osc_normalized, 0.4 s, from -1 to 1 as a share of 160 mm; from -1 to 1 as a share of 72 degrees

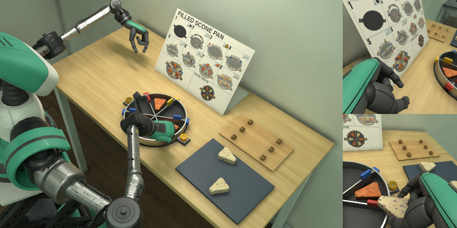R 478 -168 951, 15 34 -93, 90 -43 -1, 22, tips 15 19 124, 15 70 125, 7 43 69, -10 41 61, -21 40 56. L 616 283 983, -31 -60 -74, -90 44 2, 9, tips 15 -30 124, 16 -64 125, 6 -43 74, -10 -40 66, -21 -39 60. Base. Camera 64 -899 2002, 35 57 -75, 86 -51 1

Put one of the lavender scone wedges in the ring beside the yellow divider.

[-0.089, 0.368, -0.049, 0.000, -0.005, -0.174, 0.84, 0.000, 0.000, 0.000, 0.000, 0.000, 0.000, 0.000, 0.000, 0.000, 0.000, 0.000, 0.000, 0.000, 0.000, 0.000, 0.000, 0.000, 0.000, 0.000, 0.000, 0.000, 0.81, 0.000, 0.000, 0.000, 0.000, 0.000, 0.000, 0.000, 0.000, 0.000, 0.000, 0.000, 0.000, 0.000, 0.000, 0.000, 0.000, 0.000, 0.000]
